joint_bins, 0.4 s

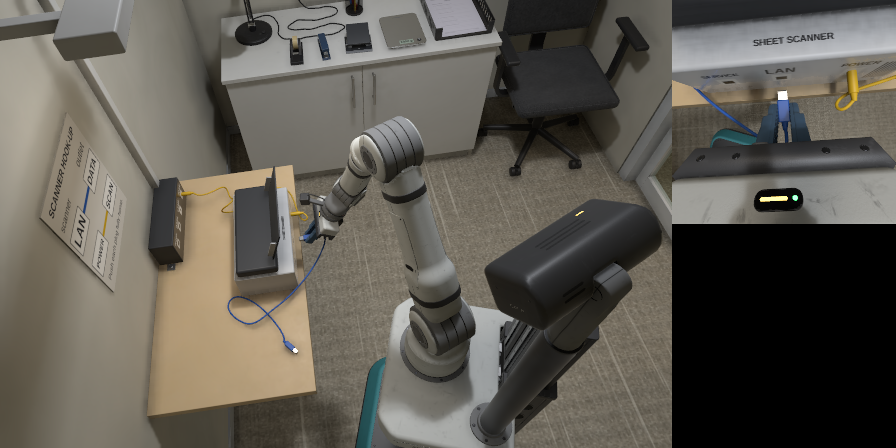R joints 50 27 129 73 32 44, 436 -266 57, 52 17 -84, 33 -94 1, 14. Torso joints 538. Base. Camera 125 447 1246, 17 -53 -83, -98 -21 -7

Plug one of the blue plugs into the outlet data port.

123 113 143 118 125 141 0 128 128 128 128
